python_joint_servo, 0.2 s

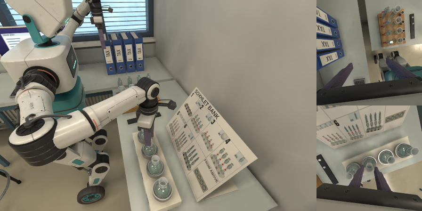R joints 113 74 -109 103 -84 91 58, 422 -413 153, 0 0 -100, -51 -86 0, 38. L joints 137 67 -94 117 -53 115 -121, 300 299 352, 0 0 -100, 0 -100 0, 128. Torso joints 324. Base. Camera 322 -805 672, 25 73 -63, 95 -31 2
right.servo_j([1.967, 1.295, -1.905, 1.794, -1.458, 1.596, 1.012])
right.gripper.move(0.038)
left.servo_j([2.394, 1.162, -1.632, 2.042, -0.923, 2.013, -2.120])
left.gripper.move(0.128)
torso.move(0.324)
base.move(0.000, 0.000, 0.000)

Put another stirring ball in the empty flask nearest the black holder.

right.servo_j([1.982, 1.251, -1.896, 1.807, -1.434, 1.606, 1.066])
left.servo_j([2.391, 1.165, -1.634, 2.046, -0.925, 2.010, -2.121])
torso.move(0.325)
